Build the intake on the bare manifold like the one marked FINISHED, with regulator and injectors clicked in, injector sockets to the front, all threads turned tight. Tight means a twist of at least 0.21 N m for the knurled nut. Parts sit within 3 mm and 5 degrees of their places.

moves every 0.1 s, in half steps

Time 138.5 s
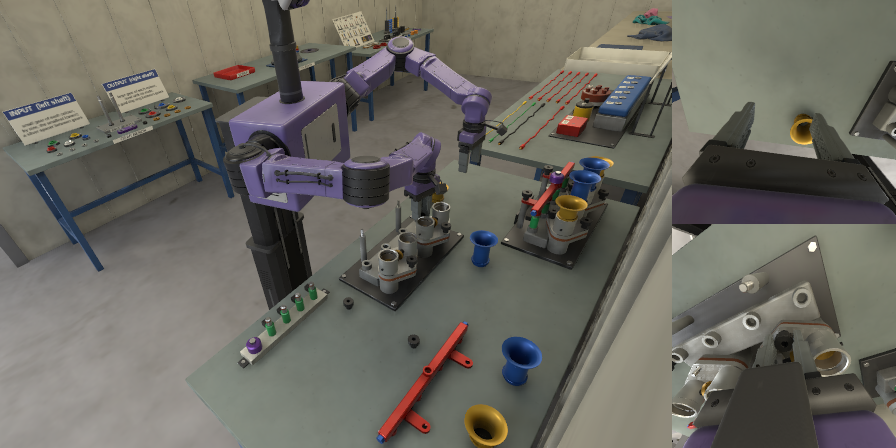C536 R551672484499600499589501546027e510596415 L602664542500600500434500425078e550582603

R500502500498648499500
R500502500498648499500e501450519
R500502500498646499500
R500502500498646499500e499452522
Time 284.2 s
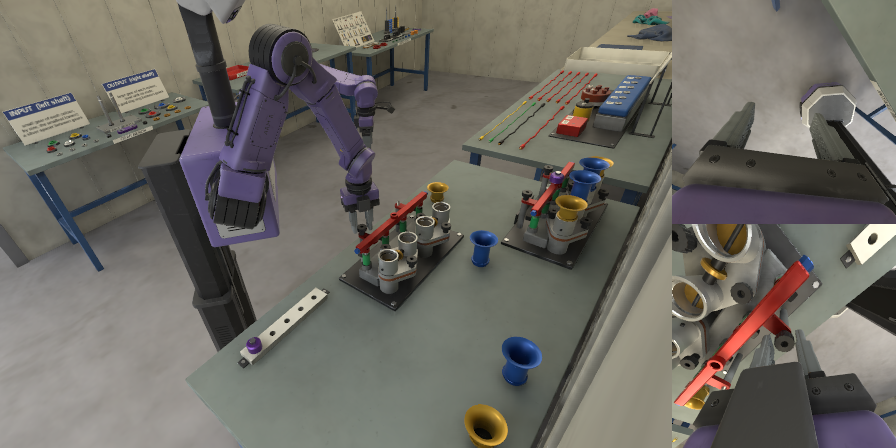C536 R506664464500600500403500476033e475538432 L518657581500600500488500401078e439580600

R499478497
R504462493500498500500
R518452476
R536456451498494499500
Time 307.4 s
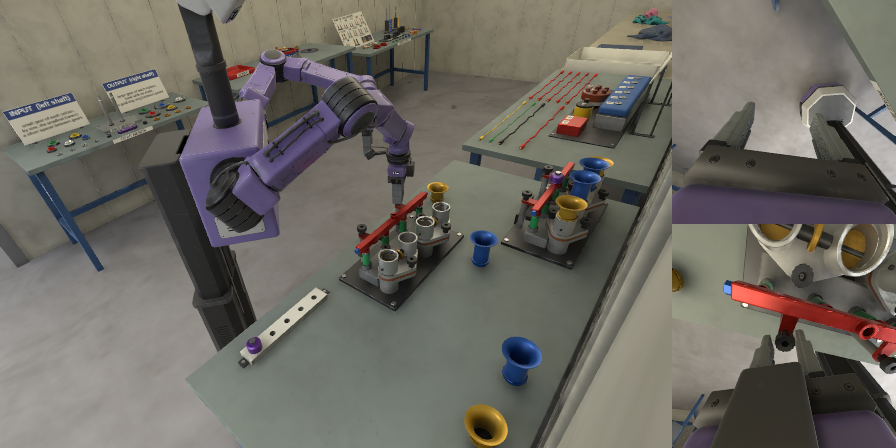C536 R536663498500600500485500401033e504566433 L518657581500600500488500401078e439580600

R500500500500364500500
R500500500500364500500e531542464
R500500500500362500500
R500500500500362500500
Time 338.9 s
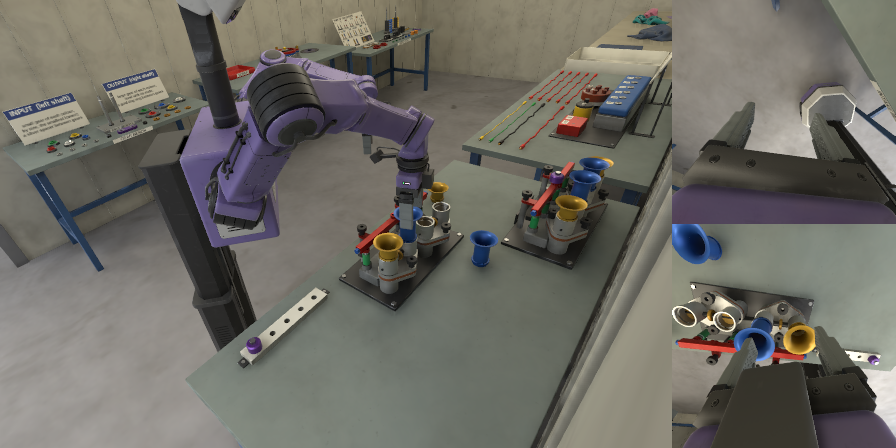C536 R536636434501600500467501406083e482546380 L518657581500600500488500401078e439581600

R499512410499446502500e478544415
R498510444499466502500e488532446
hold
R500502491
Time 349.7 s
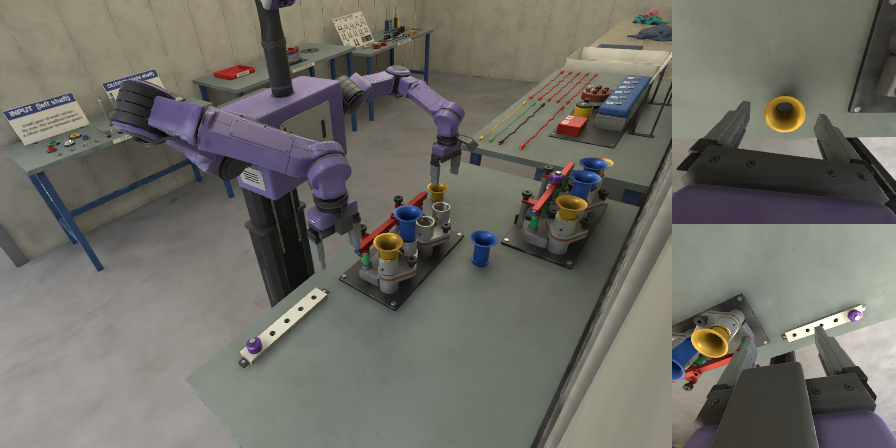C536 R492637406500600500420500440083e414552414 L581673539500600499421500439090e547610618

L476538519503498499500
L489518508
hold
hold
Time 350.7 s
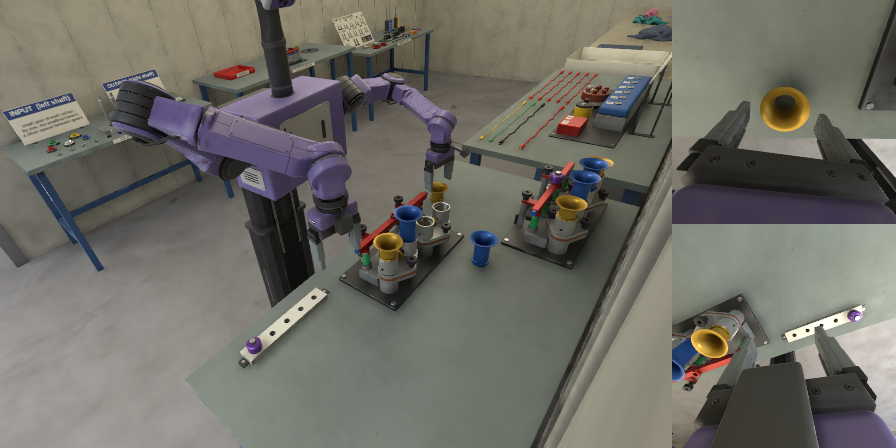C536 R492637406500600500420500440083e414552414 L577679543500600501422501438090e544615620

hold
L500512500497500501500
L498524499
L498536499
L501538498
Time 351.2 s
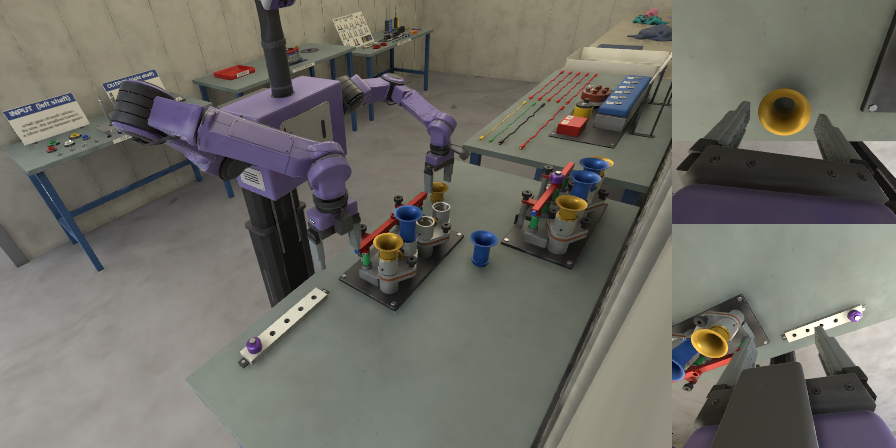C536 R492637406500600500420500440083e414552414 L576683543500600499422500438090e544615620

L501530498
L501518498
hold
hold
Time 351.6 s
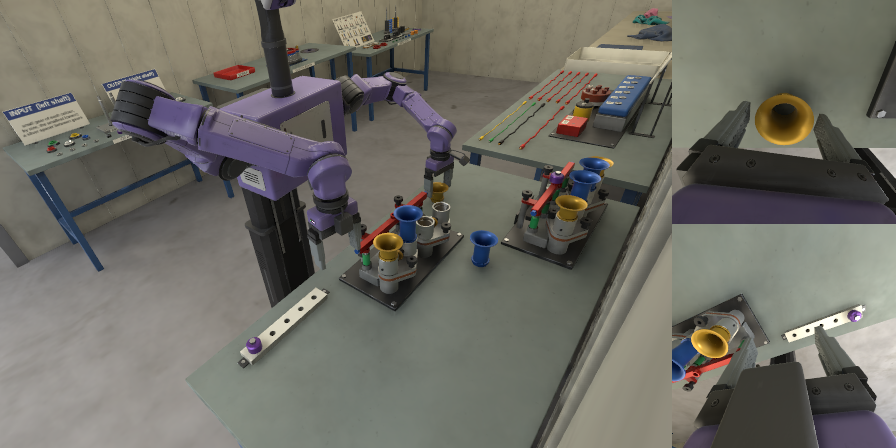C536 R492637406500600500420500440083e414552414 L577687543500600499422500438090e545614619

hold
L500500500500500500470
hold
hold
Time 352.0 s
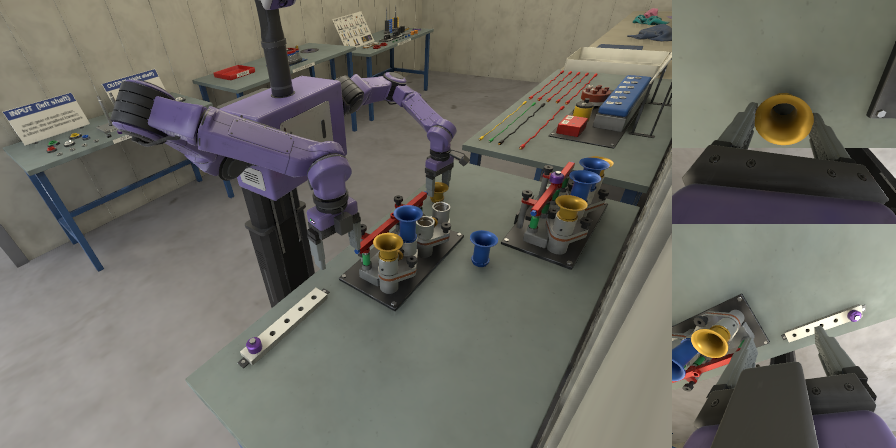C536 R492637406500600500420500440083e414552414 L577687543500600499422500438071e545614619

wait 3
L500486500
L503466495
L512434474
L527408451
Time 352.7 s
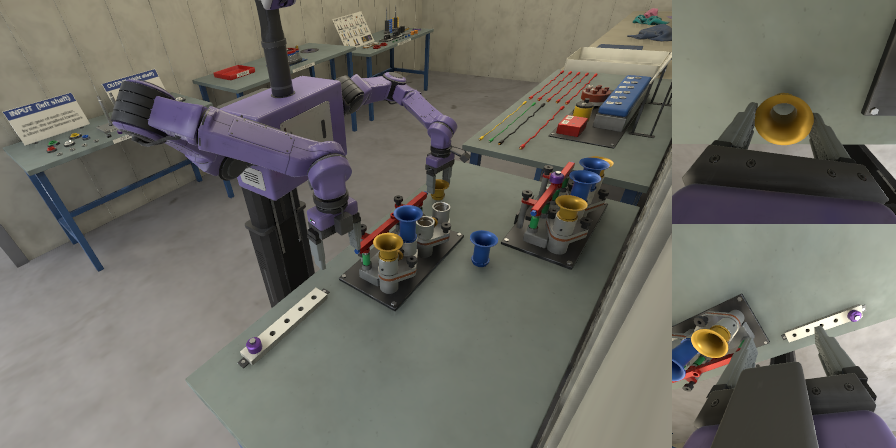C536 R492637406500600500420500440083e414552414 L577682542500600499422499438071e546613619

L537396422e585334423
L541400399e582320394
L527408374500498500500e570350374
L513414359
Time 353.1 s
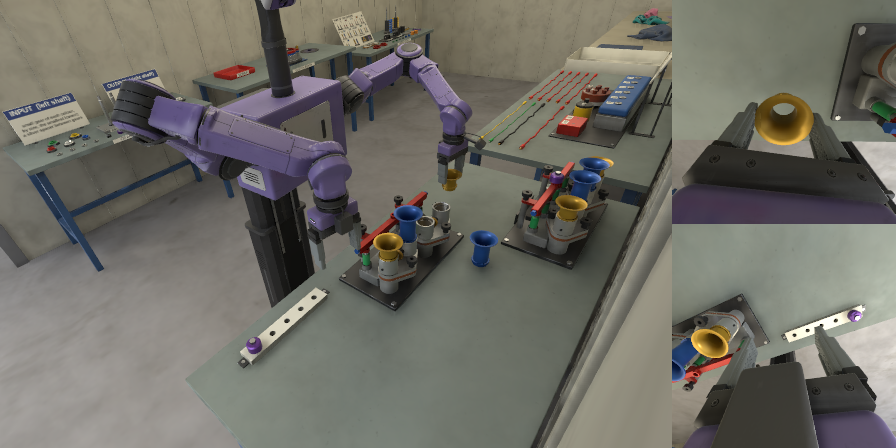C536 R492637406500600500420500440083e414552414 L584665526500600500422501437071e560585603

L487422352
L465430351
L437446356
L419464368
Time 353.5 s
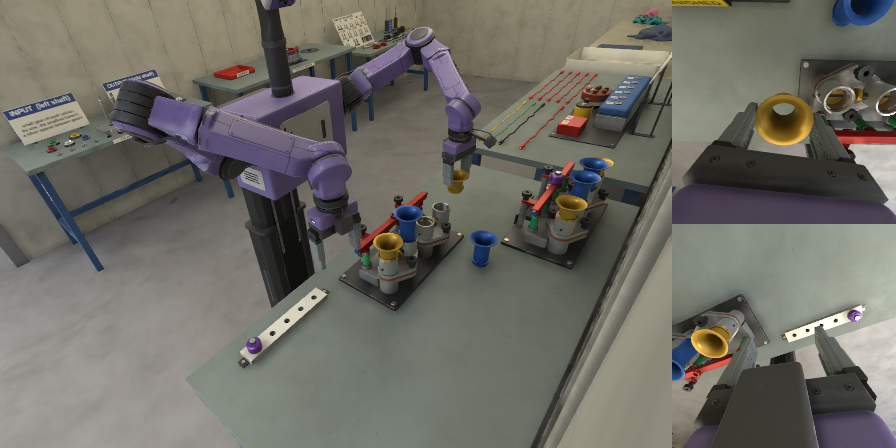C536 R492637406500600500420500440083e414552414 L581653504501600501422501437071e565572580

L419492397
L433514430
L461522463
L483516486
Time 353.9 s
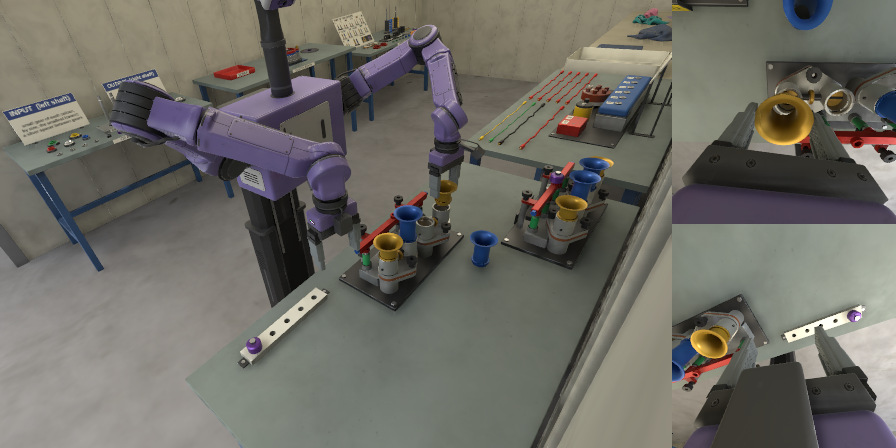C536 R492637406500600500420500440083e414552414 L567653487501600500422501437071e567569566

hold
hold
hold
hold
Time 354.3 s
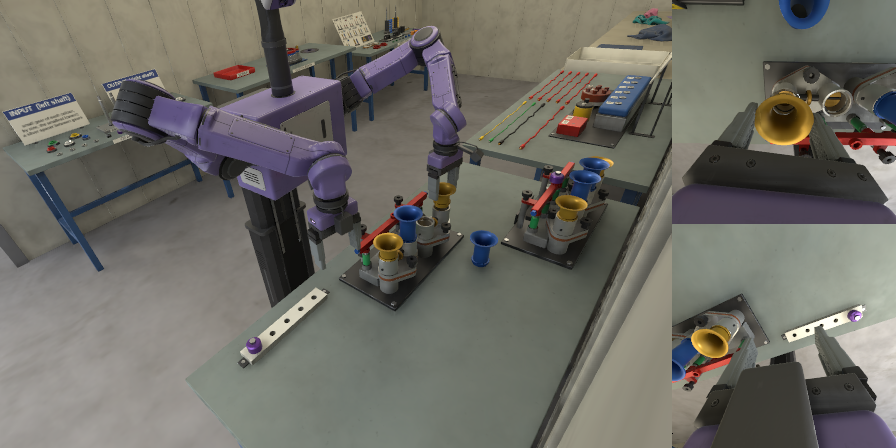C536 R492637406500600500420500440083e414552414 L566653486500600500422500437071e567570565

L499500497
L498502495
L498506495
L499510497
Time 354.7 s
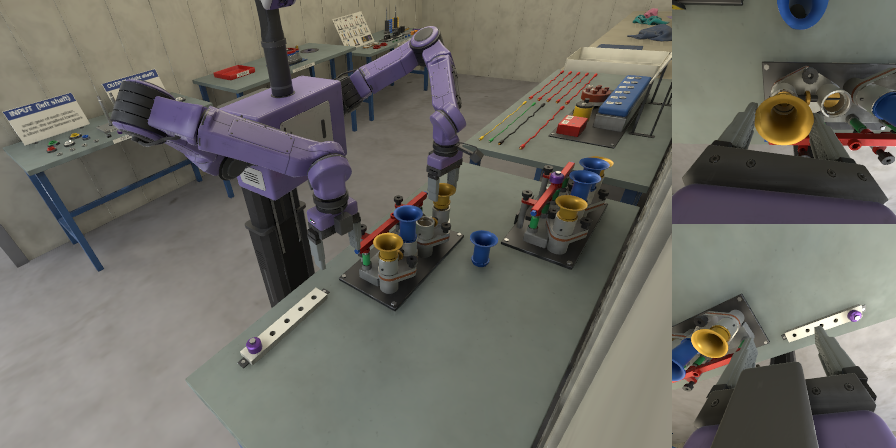C536 R492637406500600500420500440083e414552414 L566654486500600500422500437071e567570564

L500512500
L500514500
L500514500
L500514500
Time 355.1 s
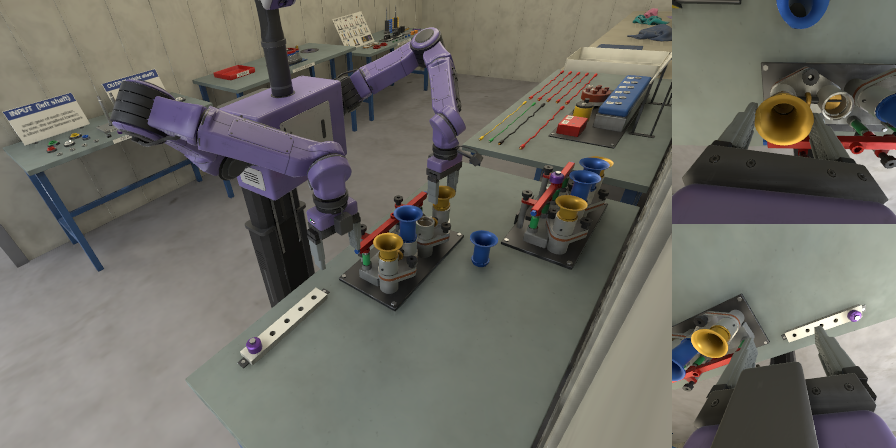C536 R492637406500600500420500440083e414552414 L566656485500600500422500437071e567571564

L500510500
hold
hold
L500502500500500500513
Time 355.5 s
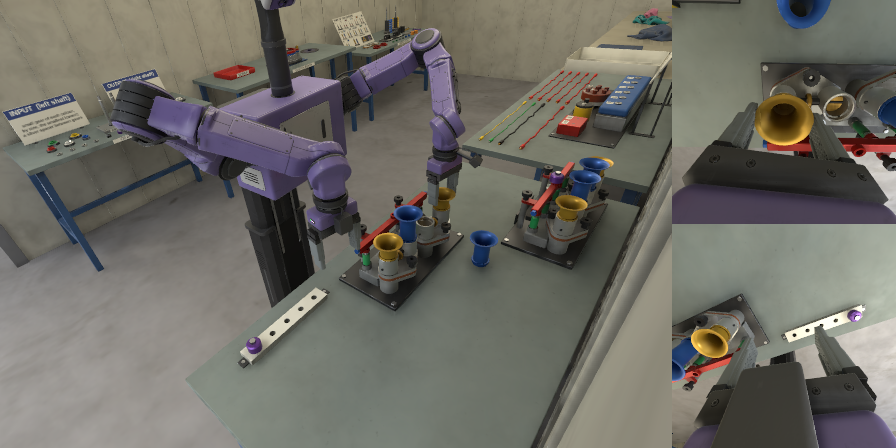C536 R492637406500600500420500440083e414552414 L566657485501600500422500437071e567571564

hold
hold
hold
L498494499
L500474500
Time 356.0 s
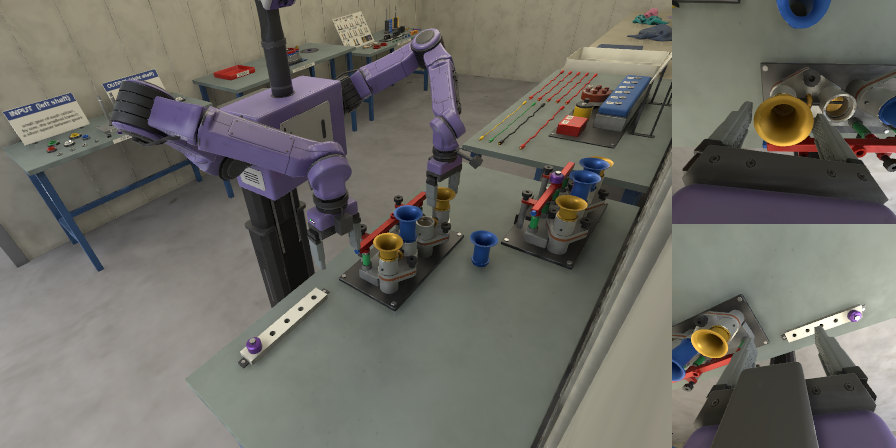C536 R492637406500600500420500440083e414552414 L566658485500600500422500437084e567571564

L501452498500502500500
L511446488500508500500
L521456473500516500500
L542482448500528500500
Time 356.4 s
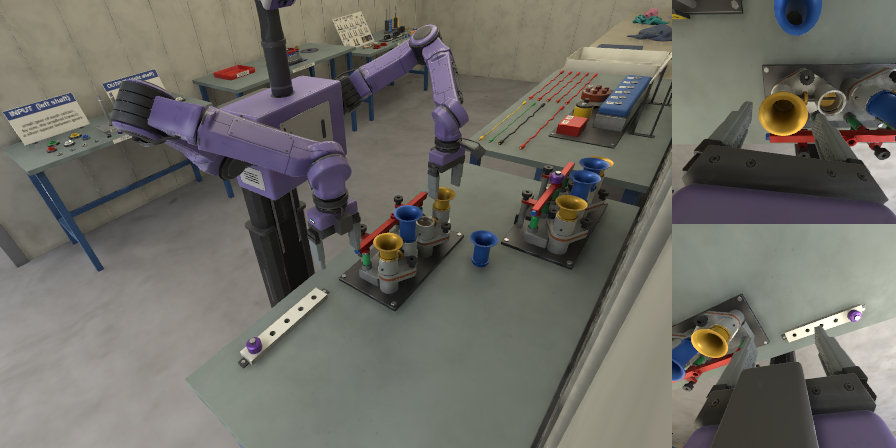C536 R492637406500600500420500440083e414552414 L568649484500600499420500440084e566569564

L561508426500538500506
L575536411500548500500
L579558404500550500500
L576576409500550500500
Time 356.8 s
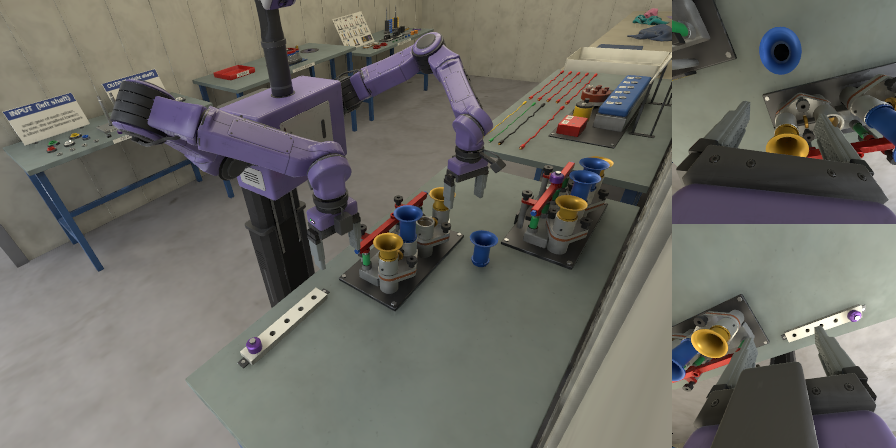C536 R492637406500600500420500440083e414552414 L579653470500600500407500463090e567573549

L567586418500544500500
L551586439498534499500
L533576461498522499500
L517550482
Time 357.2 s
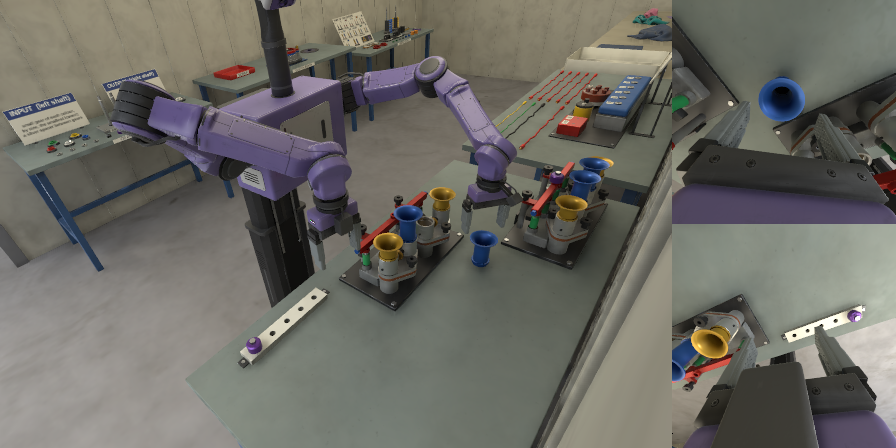C536 R492637406500600500420500440083e414552414 L589668458499600501401499484090e566585534

hold
hold
hold
hold
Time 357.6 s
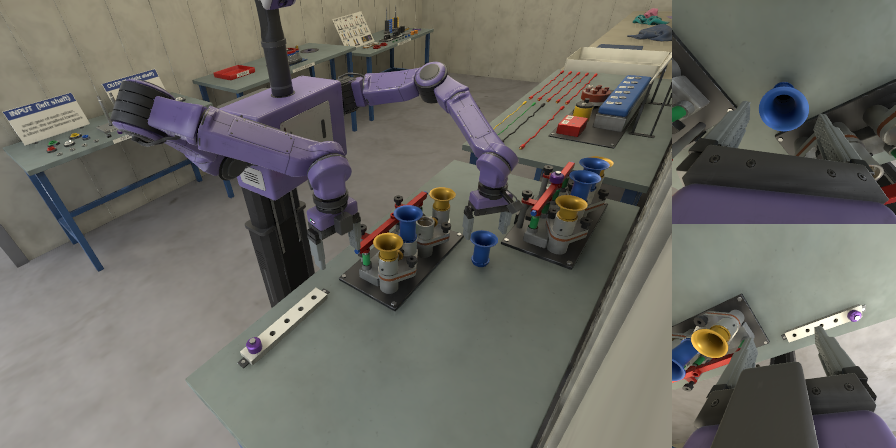C536 R492637406500600500420500440083e414552414 L590671457500600500401500486090e565588532

L501512498499500497500
L501524498499498497500
L500536500
L500538500
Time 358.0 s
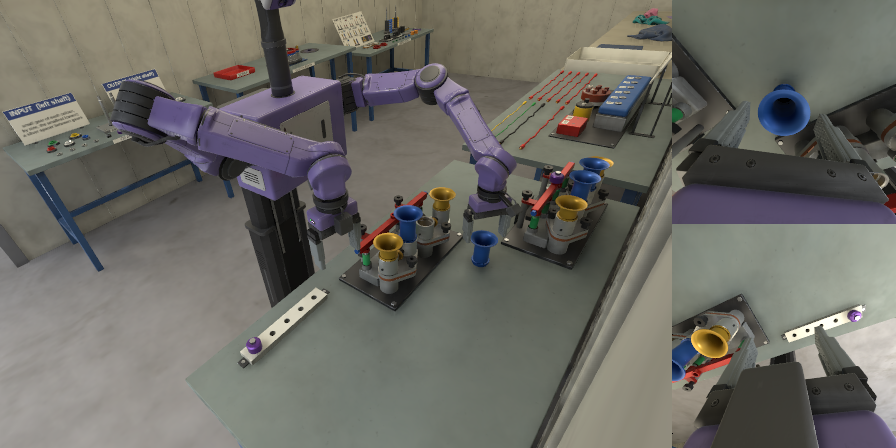C536 R492637406500600500420500440083e414552414 L590673457501600500401501485090e566589532

L500530500
L500520500
hold
hold
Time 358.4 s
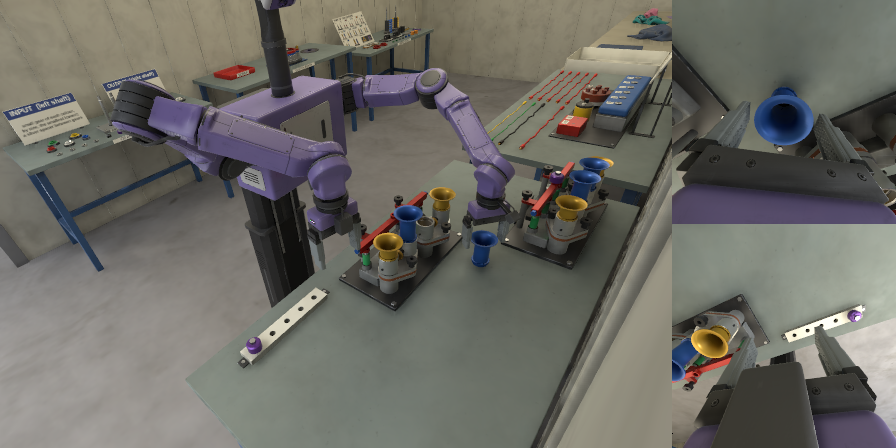C536 R492637406500600500420500440083e414552414 L590678457501600500401501485090e566592531

hold
L500498500500500500470
hold
hold
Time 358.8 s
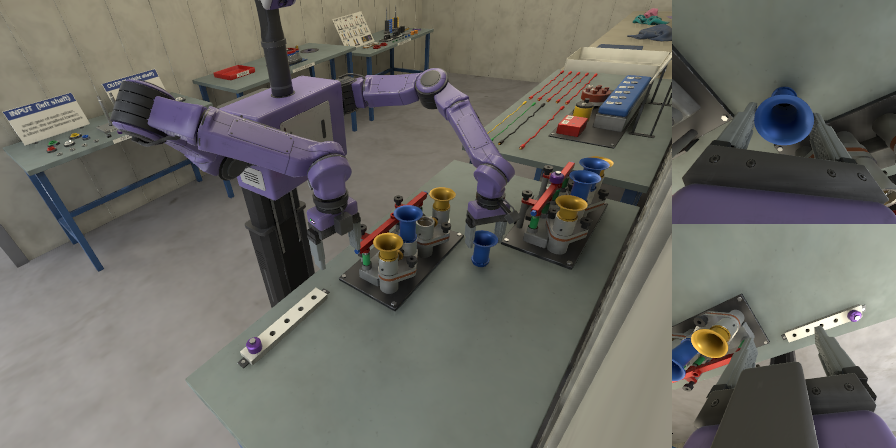C536 R492637406500600500420500440083e414552414 L590678457501600500401501485073e566592531

hold
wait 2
L500482500
L497458501
L484416505500504500500
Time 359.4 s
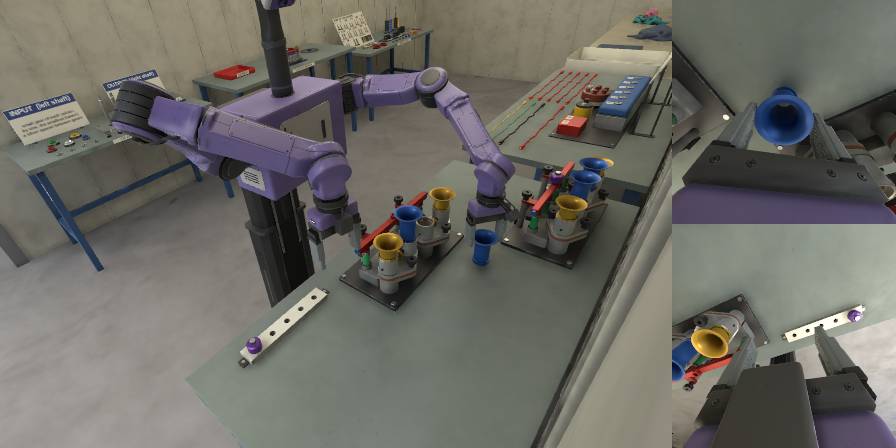C536 R492637406500600500420500440083e414552414 L590675457501600500401501485073e566590532

L467384511500506500500
L442366519500512500500
L417368528502516501500
L392384535502520501500
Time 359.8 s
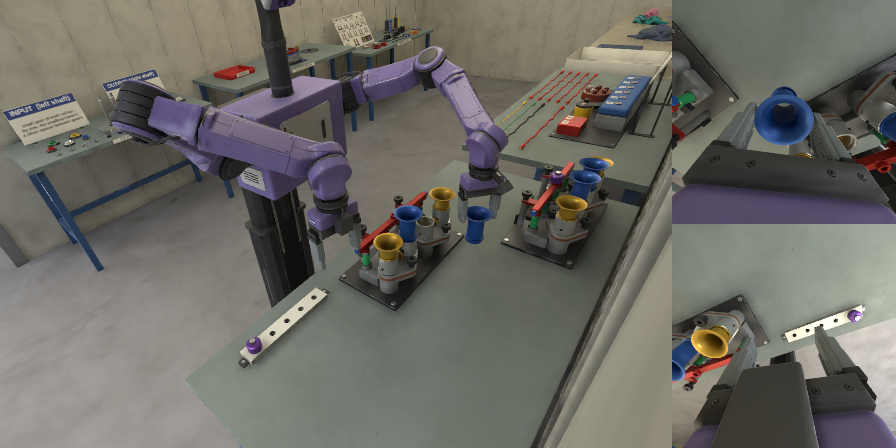C536 R492637406500600500420500440083e414552414 L584658459501600499401501489073e565577539

L376402540502524501500e482422554
L368432542502526501500
L372460542502524501500
L398498533501520503500
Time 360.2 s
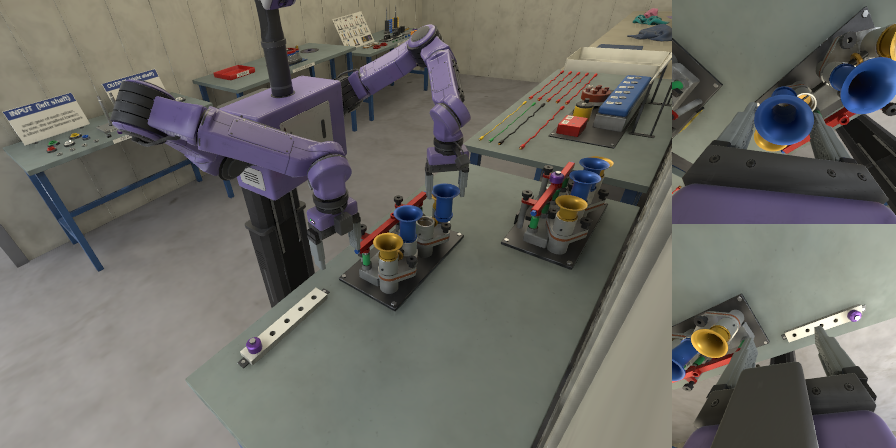C536 R492637406500600500420500440083e414552414 L560641466502600499400502505073e563565548

L431522522501514503500
L465528510
hold
hold
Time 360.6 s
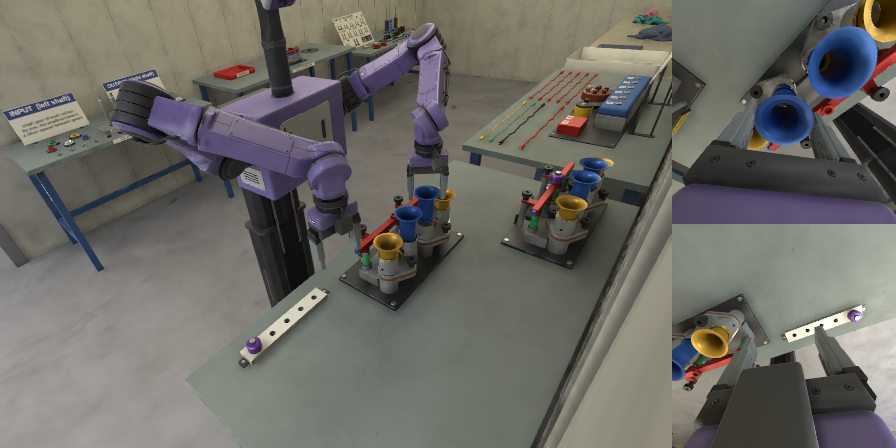C536 R492637406500600500420500440083e414552414 L551644469501600500401501511073e563565549

hold
hold
hold
hold
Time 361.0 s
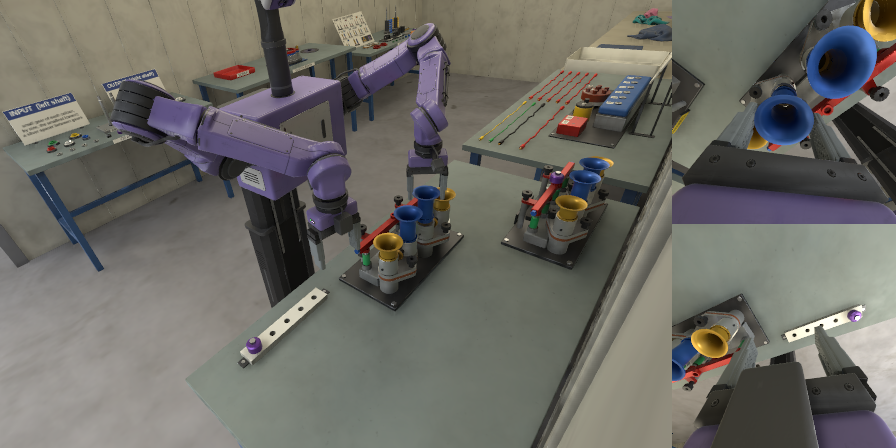C536 R492637406500600500420500440083e414552414 L551645469500600500401501511073e563565549

L501502498
L502504496
L501508498
L501510498
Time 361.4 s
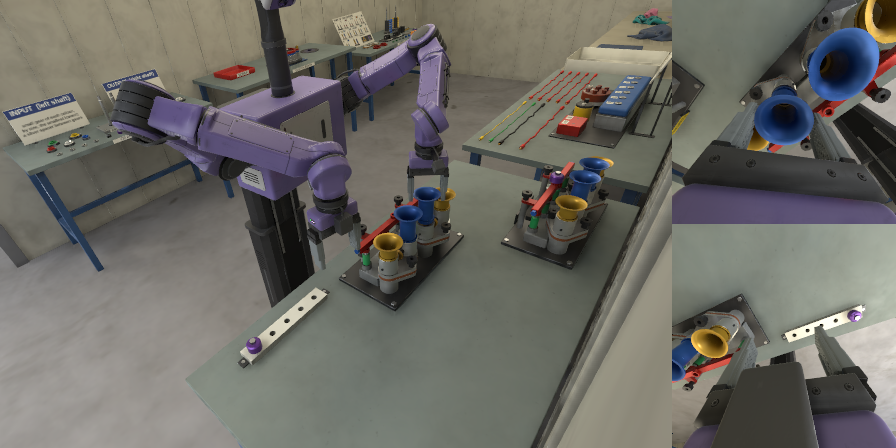C536 R492637406500600500420500440083e414552414 L551646469500600500401500511073e563566548

L500514500
L500514500
L499514502
L500512500
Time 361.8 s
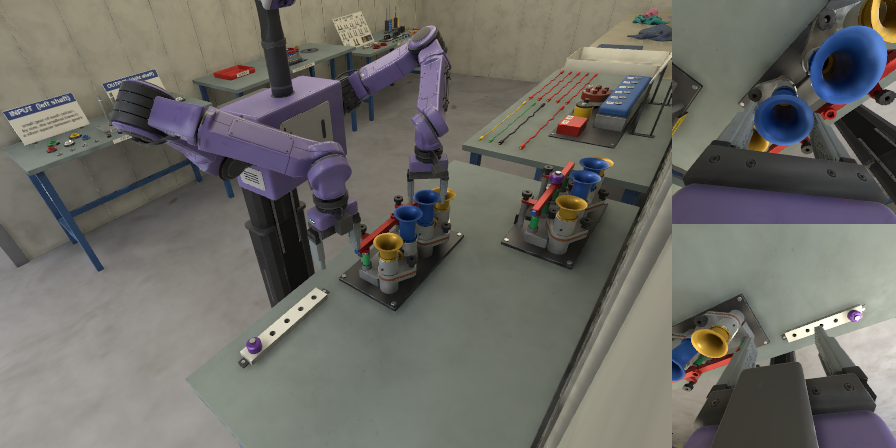C536 R492637406500600500420500440083e414552414 L551648469500600500401501511073e563567548

hold
hold
hold
L500502500500500500511
hold
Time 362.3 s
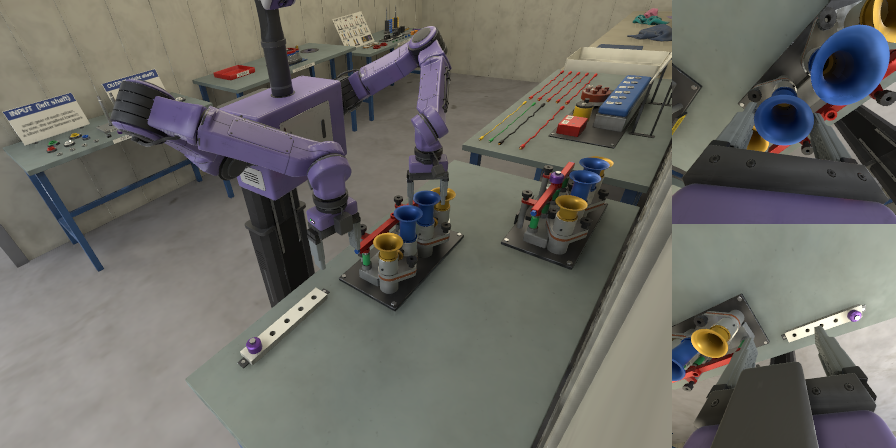C536 R492637406500600500420500440083e414552414 L551649469501600499401501511084e564567548

hold
R494506481 L499480502
R488516455 L499454502
R477530417 L507436513
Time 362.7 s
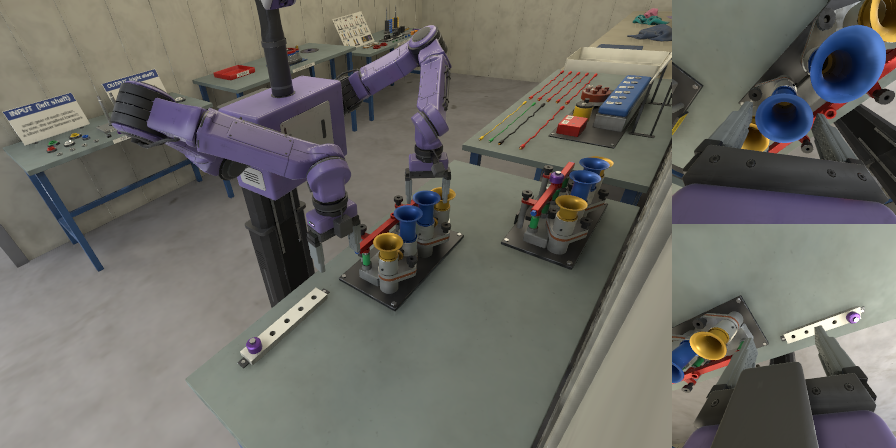C536 R491638404500600500420500440083e414553413 L551646469500600499401501511084e563566548

R464542390e479546468 L519438528
R449556377500498500500e470558463 L538462559
R437564377500498500470e463564464 L559490589
R421572394e452564472 L572520614
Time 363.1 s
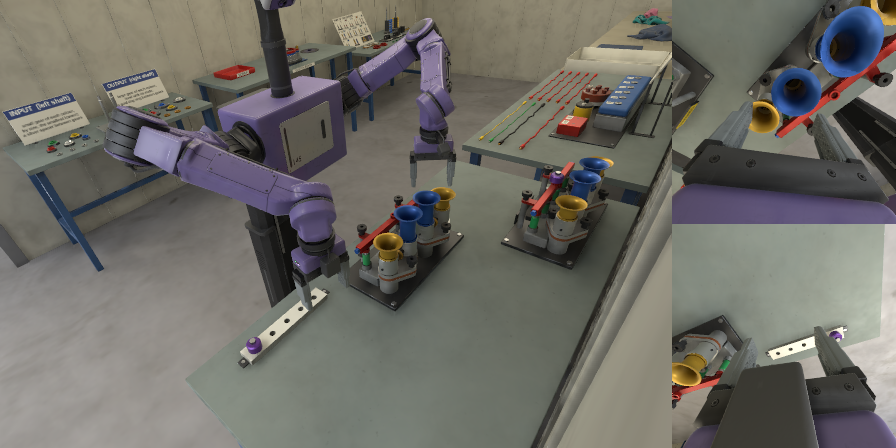C536 R484647383500600501420501440069e409562407 L557638477501600499401501511084e563563559

R408578414497498501500e438566480 L580542625
R390584447 L579560627
R380586478497498501500 L578570624
R382584516e435502528 L573576617503500499500
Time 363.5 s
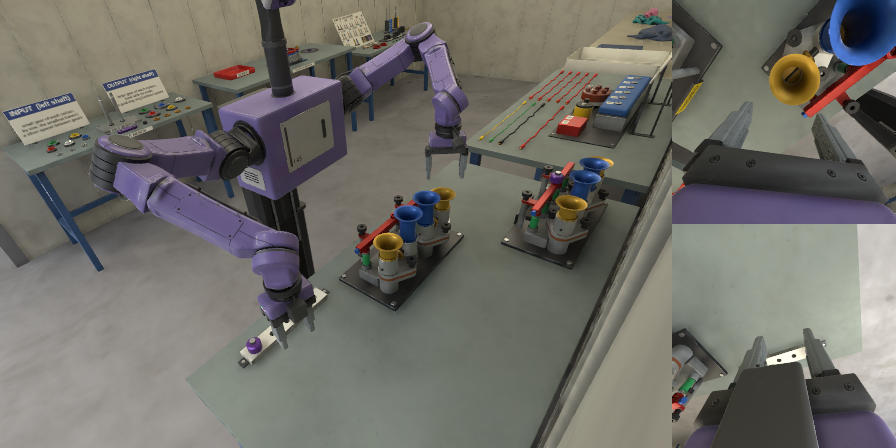C536 R466661372500600500421500439053e396573405 L571647498500600499401500511084e565570580

R390580543500496500500e492426544 L569580612
R391570562e537382550 L561578597
R394564574e555390546 L553576579
R404558576e559420534 L535558553
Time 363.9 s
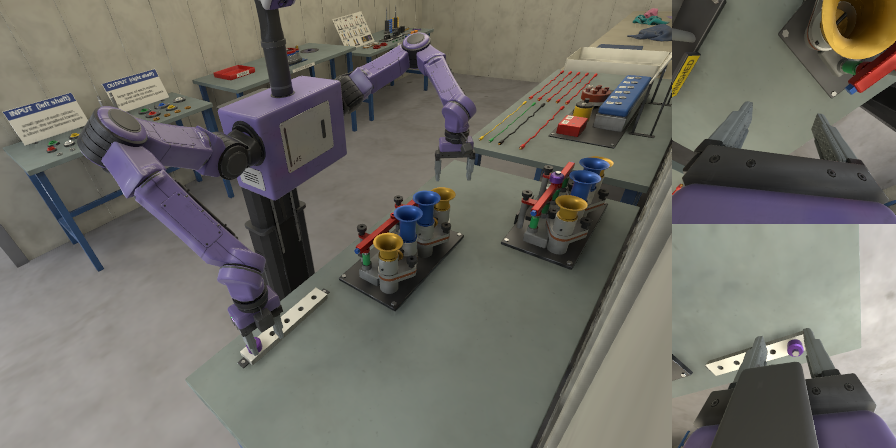C536 R447674381500600500422500437053e397560413 L582660516500600499401500511084e563579594

R422556565e563448518 L515534526
R448542542e552472505
R474524522e532488499
Re513496498
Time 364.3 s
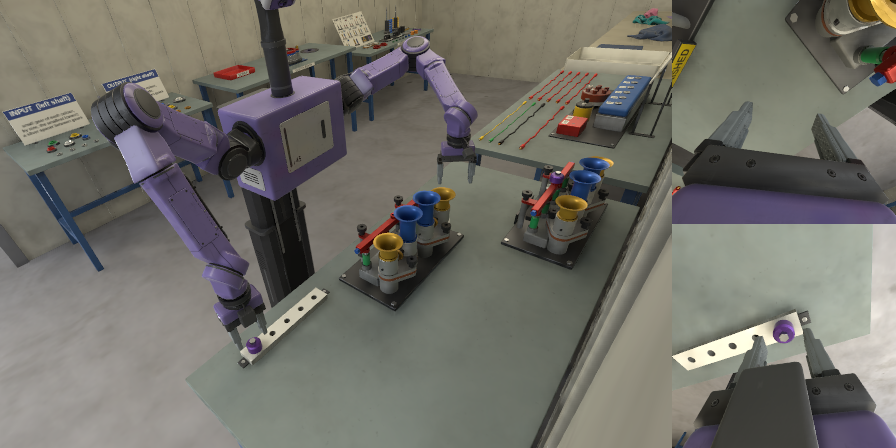C536 R436682390500600500422500437053e406553415 L584664519501600500401501511084e563582596

hold
hold
R500500500
R498504499
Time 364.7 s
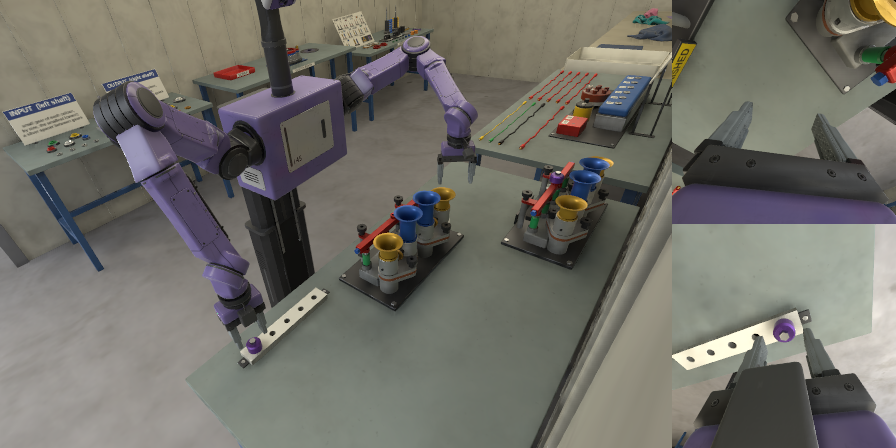C536 R436682391500600500422500438053e407553415 L584664519501600500401501511084e563581595

R497512501498500499500
R499528502e538508484
R499550502e557522470
R500554500e555530466
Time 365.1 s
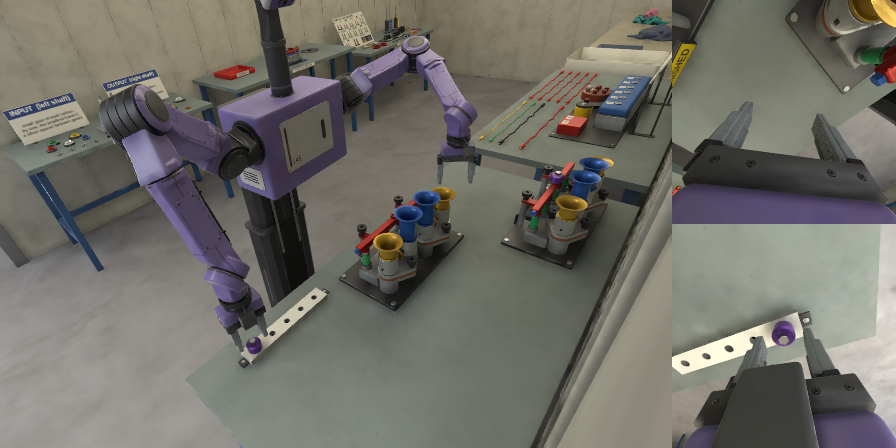C536 R436687391500600499422500438053e412554412 L584664519501600500401501511084e563581595

R500540500e534526475
R500520500e516512488
Re505504496
hold
